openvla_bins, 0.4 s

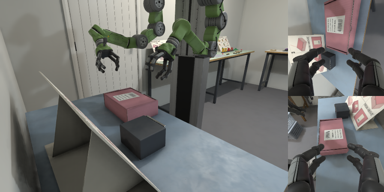R -183 -153 884, 38 87 -31, -86 21 -47, 59, tips 18 -38 147, 18 38 147, -18 38 147, -18 -38 147. L 53 -110 766, -50 86 -7, 64 42 65, 60, tips 19 39 146, 18 -38 146, -18 -38 147, -18 38 146. Base. Camera 1169, -2 -93 -36

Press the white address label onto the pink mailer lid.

done
